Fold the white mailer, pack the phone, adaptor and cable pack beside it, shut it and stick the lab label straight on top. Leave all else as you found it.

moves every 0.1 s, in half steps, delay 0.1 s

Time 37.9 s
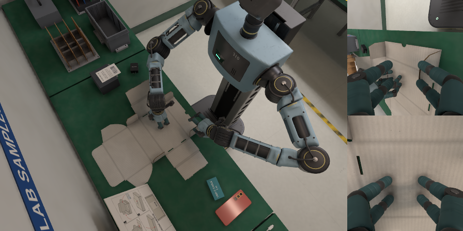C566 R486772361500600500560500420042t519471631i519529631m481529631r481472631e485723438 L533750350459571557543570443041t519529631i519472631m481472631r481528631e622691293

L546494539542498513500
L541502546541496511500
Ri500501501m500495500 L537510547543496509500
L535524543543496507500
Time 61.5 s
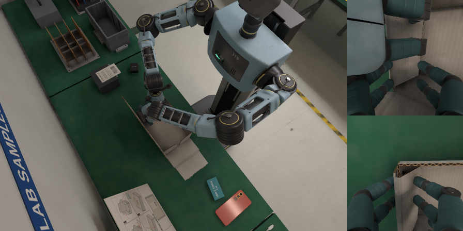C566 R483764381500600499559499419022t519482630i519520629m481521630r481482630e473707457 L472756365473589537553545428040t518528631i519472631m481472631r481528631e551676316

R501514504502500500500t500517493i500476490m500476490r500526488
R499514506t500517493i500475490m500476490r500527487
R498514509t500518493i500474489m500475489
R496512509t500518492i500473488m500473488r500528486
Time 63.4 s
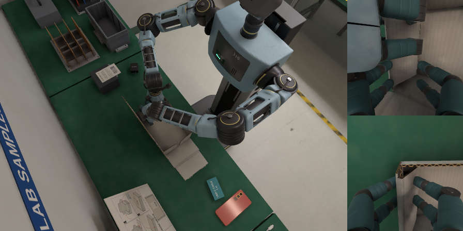C566 R482765381500600498559499419018t519485628i519519629m481519629r481486629e473707458 L472756365473589537553546428040t518528631i519472631m481472631r481528631e551677316

R498518509516500509500
R497512507522500514500
R497508507522500514500
R498510509512500508500t500525486i500461476m500462477r500538474
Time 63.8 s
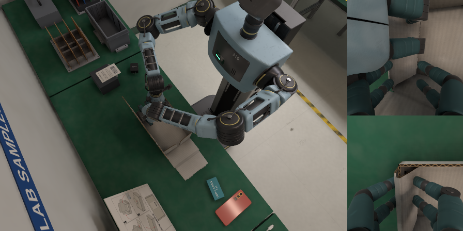C566 R482764381496600505559506420018t519485629i519519629m481519629r481485629e473707455 L472756365473589537553546428040t518528631i519472631m481472631r481528631e551677316

R496516511500500498500
R494524512490500492500
R494532512487500489500
R494534512
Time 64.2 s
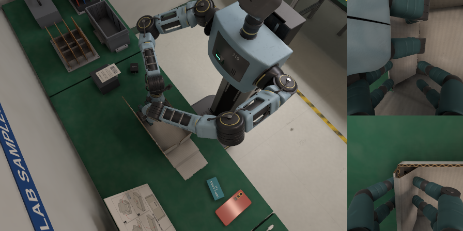C566 R482765381497600503559504420017t519485629i519519628m481519629r481485630e473707455 L472756365473589537553546428040t518528631i519472631m481472631r481528631e551676316

R496532511497502495500
R496532509
R496532509502500500500
hold
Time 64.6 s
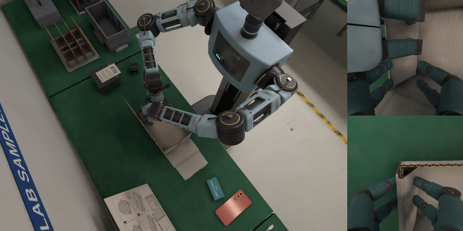C566 R482765381500600499559499419017t519486628i519519629m481519629r481486629e473707458 L472756365473589537553546428040t518528631i519472631m481472631r481528631e551677316

hold
R499518506 L496496501
R501506504 L496492501
R501498504499500496500
R499494504492500494500 L500494502
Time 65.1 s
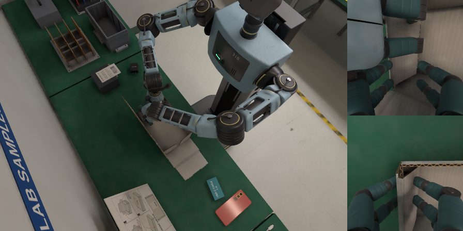C566 R482765381500600499559499420017t519486628i519519629m481519629r481486629e473707458 L472756365473589537553545428040t518528631i519472631m481472631r481528631e551676316

R499492506488500491500
R499492506483500488500
R499494506485500489500
R499496504488500491500t500523488i500459475m500460475r500536475
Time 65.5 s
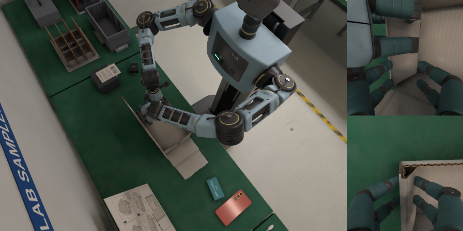C566 R482764382506600492559490420017t519487628i519520629m481520630r481487629e473707462 L472755365473589537553545428040t518528631i519472631m481472631r481528631e551676316

R501500504
R502500502498500498500
R502500502500500502500
hold
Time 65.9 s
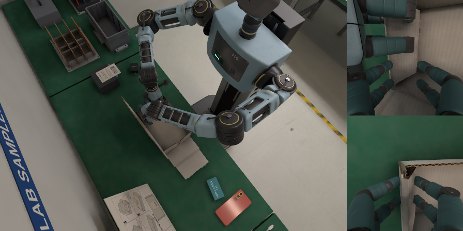C566 R482764382509599489559486420017t519487627i519520630m481520630r481488628e474707465 L472755365473589537553545428040t518528631i519472631m481472631r481528631e551676316

hold
Rt500522489i500458473m500459474r500535476
R502500500
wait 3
R504498501 L504498501
hold
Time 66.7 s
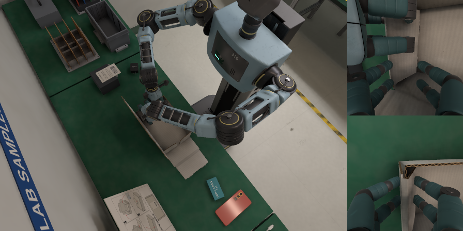C566 R482764382508599489559487420017t519487628i519520630m481520630r481487628e474707465 L472755365473589537553545428040t518528631i519472631m481472631r481528631e551676316

hold
hold
R503498497507500505500t500517493i500466482m500467483r500528485e496494481
R505500495515500511500t500506498i500487496m500488496r500510496
R508500490518500514500t500499500i500501500m500501500r500499500
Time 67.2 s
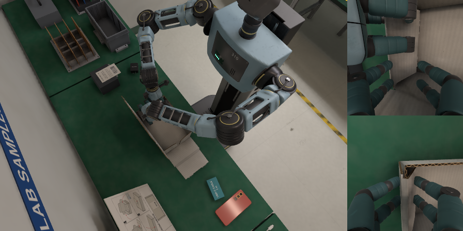C566 R482764383508599490559488420017t519487628i519520630m481520630r481487629e473707464 L472755365473589537553545428040t518528631i519472631m481472631r481528631e551675316

R510502490515500513500
R510506491512500509500
R509510494510500506500
R505514497507500505500
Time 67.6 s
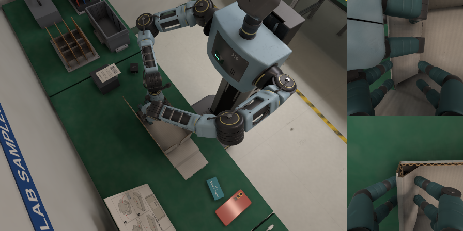C566 R483764381501600499559499419023t519483629i519522630m481522630r481483630e473707458 L472755365473589537553545428040t518528631i519472631m481472631r481528631e551675316

R505516497505500505500t500504499r500504499
R503516497
Rt500505498m500498500r500506498
Rt500506498i500498500
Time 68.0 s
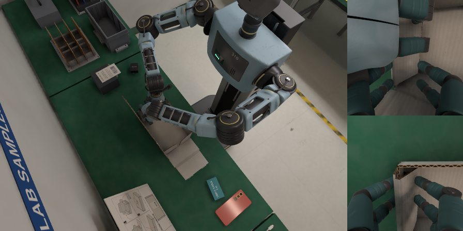C566 R483765381498600502559503419024t519483629i519523630m481523630r481483630e473707455 L472755365473589537553545428040t518528631i519472631m481472631r481528631e551675316

Rm500497500r500507498
Rt500506498i500497500r500507498 L502500498
Rt500507497r500508497
R504504499500500498500t500506499i500484496m500485496r500514496
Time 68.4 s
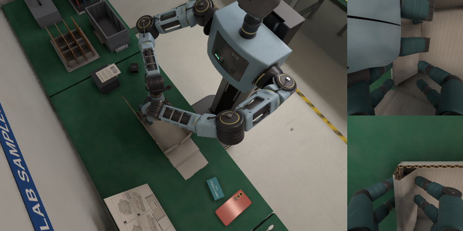C566 R483766381498600502559503419023t519484628i519523630m481523630r481483629e473707455 L472755365473589537553545428040t518528631i519472631m481472631r481528631e551676316

R502500502497500497500t500516494i500468486m500468486r500528486
R501496504492500494500t500524488i500458475m500458475r500539475
R499496506490500494500t500524487i500461476m500461476r500538474
R497494507490500494500
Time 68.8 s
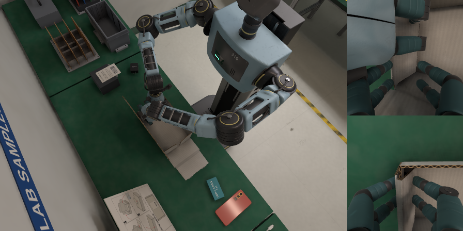C566 R483766381500600500559500419016t519486628i519518630m481518630r481486629e473707456 L472755365473589537553545428040t518528631i519472631m481472631r481528631e551676316

R498494509493500495500t499521489r500536475
Ri500462475r500535476
Rt500520490m500462475
R500500502502500502500
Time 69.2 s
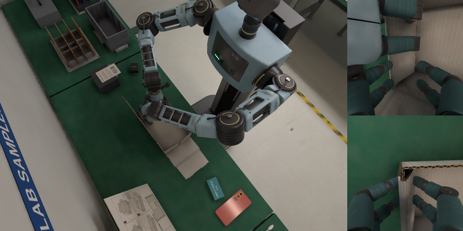C566 R482765382502600497559496419015t518487627i519518630m481519630r481488628e473707460 L472755365473589537553545428040t518528631i519472631m481472631r481528631e551675316

R502500500507500505500
hold
R504500499
hold
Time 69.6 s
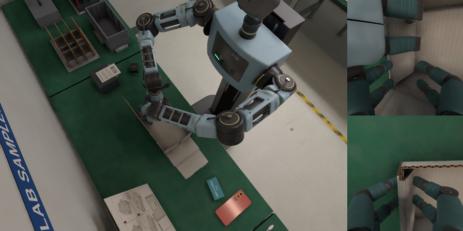C566 R482765382501600499559499419015t519487627i519518630m481519630r481488628e473707459 L472755365473589537553545428040t518528631i519472631m481472631r481528631e551675316

R502500502500500502500
hold
hold
R504498499t500515493i500469483m500469483r500527484 L530478471505500503500
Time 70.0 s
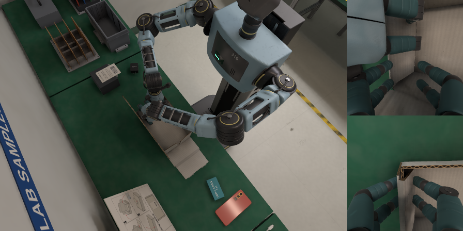C566 R482765382500600499559499419015t519487627i519518630m481519630r481488628e473707459 L472755365473589537553545428040t518528631i519472631m481472631r481528631e551675316

R506498499502498500500t500505498i500489496m500489496r500510496 L557458444510498508500
R507498496t500499500i500501500m500501500r500499500 L576452429520498516500
R507498496t500499500i500501500m500501500r500499500 L579462433530498522500
R505498497 L576474439537500526500
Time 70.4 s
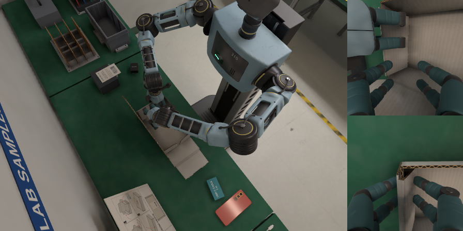C566 R482765382500600500560499420020t519485628i519521630m481521630r481485629e473707458 L480749357468585542551553432040t518528631i519472631m481472631r481528631e560673307

L573480444539502528500
L572482447542502529500
Rr500503499 L572482447542500529500
Rt500502499i500497499 L573484444540500530500
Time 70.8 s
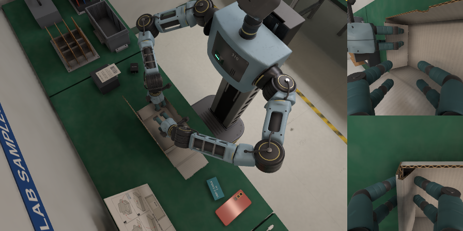C566 R483765382501600500560500420022t519484628i519522631m481522630r481484629e473707458 L491746348456567559540574446040t518528631i519471631m481472631r481528631e582682294

Rm500498499 L573486442540500530500
Rt500503499r500504498 L571502441535500529500
Ri500497499m500497499 L567520442530500524500
Rt500503499i500496499 L547530456520500516500
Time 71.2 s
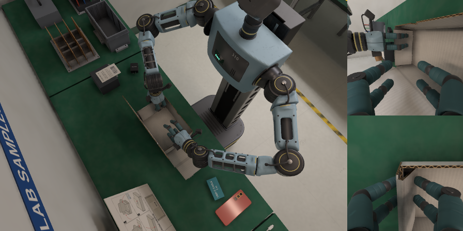C566 R483765382500600500560500420021t519484628i519522630m481522630r481484629e473707458 L503744339447546571527589464040t518528631i519471631m481472631r481528631e603693291

Rr500504499 L528532477
Rr500505499 L511530493505500503500
Ri500495499 L504526499
Rm500496499r500505498 L500522502
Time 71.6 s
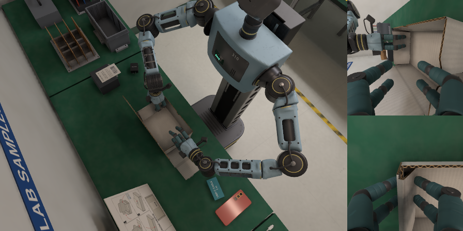C566 R483765382500600500560500420021t519485628i519522630m481522630r481485629e473707458 L507749334445538574523593470040t518528631i519471631m481472631r481528631e609698292

Rt500503498 L500518502
Rr500505498 L500518502
Ri500494498 L500518502t500505501r500505501
Rm500496499 Lt500508501r500507501
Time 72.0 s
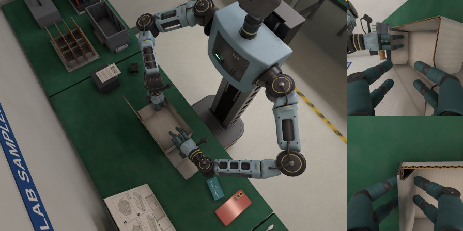C566 R483765382500600500560500420020t519485627i519521630m481521630r481485628e473707458 L507751334445538574523592469034t518522630i519471631m481472631r481522630e608699292

Lt501511501r500510501
Rm500495499 L500514502t501512502r500512502
Rt500503499 Lt501514502r500514502
Rt500503500r500505498 Lt500516502r500515502
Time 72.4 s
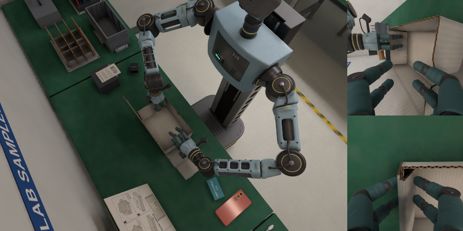C566 R483765382500600500560500420019t519485627i519521630m481521630r481485628e473707457 L507751334445539574523592469033t519521630i519471631m481472631r481521630e608699292

Lt500517502r500516502
Rt500497501i500499499m500501500r500499499 Lt500517501r500517501
Rt500489503i500504500m500506501r500491501 Lt501517501r500518501
R502498500t500485504i500506501m500508501r500487502 Lr500519501
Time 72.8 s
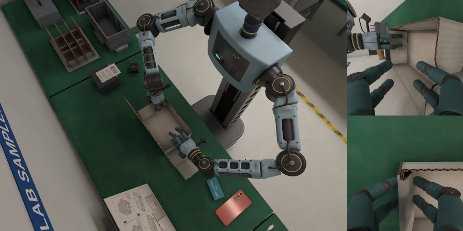C566 R483765382500600500560500420021t519484628i519521630m481521630r481484628e473707457 L507751334445540573523592468039t518527631i519471631m481472631r481522630e608699292

Ri500507501m500508501r500487502 Lt501514501r500520502
R500498500i500506501 Lr500521501
Ri500505500m500502500r500496501 Lr500521501
Lt502512500r500521501
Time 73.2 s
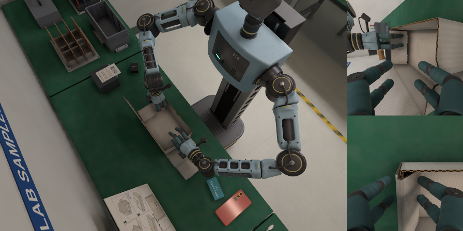C566 R483765382500600500560500420042t519471631i519529631m481529631r481472630e473707457 L507750334445540573523592467042t518529631i519471631m481472631r481525630e608699292

Ri500503501 Lr500522501
Ri500500501 Lt502511500
Ri500499500 Lr500522501
Ri500498500 Lr500523500
Lt501510500
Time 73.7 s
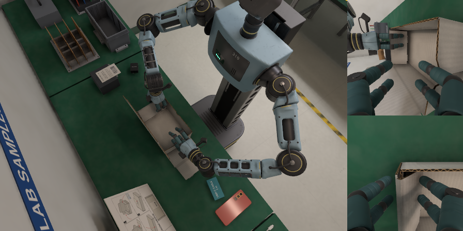C566 R483765382500600500560500420044t519470631i519531631m481530631r481471631e473707457 L507750334445540573523592467042t519530631i519471631m481472631r481526631e608699292

Lr500524500
Lt501510501
hold
R496502501i500499500m500499500 Lt501510501
Lr500524500
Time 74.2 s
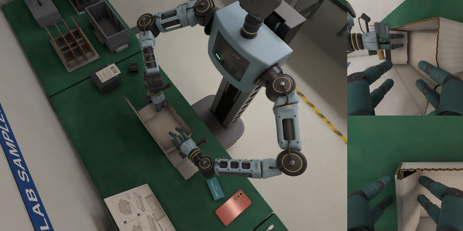C566 R483765382500600500560500420044t519470631i519530631m481530631r481471631e473707457 L507750334445540573523592467041t519529631i519471631m481472631r481527631e608699292

Ri500498500
hold
hold
L499520504506484501500t501509501r500524500
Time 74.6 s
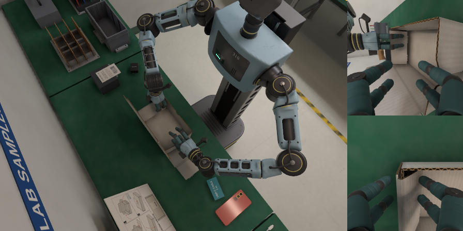C566 R483765382500600500560500420044t519470631i519530631m481530631r481471631e473707457 L507750334445540573523592467041t519529631i519471631m481472631r481528631e608699292

L498520502507468503500
Ri500498499 L498522500507454503500
L498522498507450503500r500524499
L498522498506448501500
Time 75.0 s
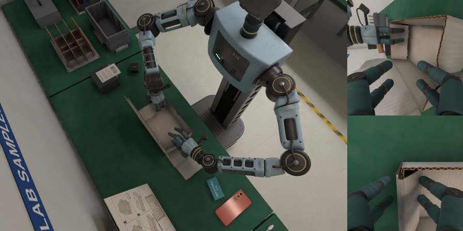C566 R483765382500600500560500420043t519470631i519530631m481530631r481471631e473707457 L506750333435540565527592471040t519527631i519471631m481472631r481529631e612698293

L496520499506450501500r500522499
Rm500498500 L498512502507450503500t501513500r500505500
Ri500499500 L502500500503448503500t500504500r500487501
Rm500498500 L502496498500448502500t499494499r500481500
